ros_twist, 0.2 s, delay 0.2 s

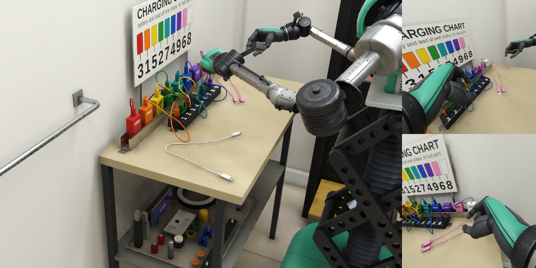R 519 -264 126, 30 73 -61, 95 -16 26, 8, tips 15 30 124, 15 64 126, 6 44 74, -10 41 66, -21 39 60. L 501 102 175, 7 -60 -80, -77 48 -42, 14, tips 15 -26 124, 15 -68 125, 7 -43 74, -10 -40 66, -22 -39 59. Base. Camera 28 1398 744, 33 -80 -50, -92 -40 4

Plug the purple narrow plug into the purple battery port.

right_twist: {linear: {x: 0.081, y: 0.078, z: -0.036}, angular: {x: 0.68, y: 0.24, z: -0.10}}
right_gripper: {position: 0.008}
right_thumb: {thumb_x: 0.000, thumb_y: 0.000, thumb_z: 0.000}
right_index: {index_x: 0.000, index_y: 0.000, index_z: 0.000}
right_middle: {middle_x: 0.000, middle_y: 0.000, middle_z: 0.000}
right_ring: {ring_x: 0.000, ring_y: 0.000, ring_z: 0.000}
right_little: {little_x: 0.000, little_y: 0.000, little_z: 0.000}
left_twist: {linear: {x: 0.000, y: 0.000, z: 0.000}, angular: {x: 0.00, y: 0.00, z: 0.00}}
left_gripper: {position: 0.014}
left_thumb: {thumb_x: 0.000, thumb_y: 0.000, thumb_z: 0.000}
left_index: {index_x: 0.000, index_y: 0.000, index_z: 0.000}
left_middle: {middle_x: 0.000, middle_y: 0.000, middle_z: 0.000}
left_ring: {ring_x: 0.000, ring_y: 0.000, ring_z: 0.000}
left_little: {little_x: 0.000, little_y: 0.000, little_z: 0.000}
cmd_vel: {linear: {x: 0.000, y: 0.000}, angular: {z: 0.00}}
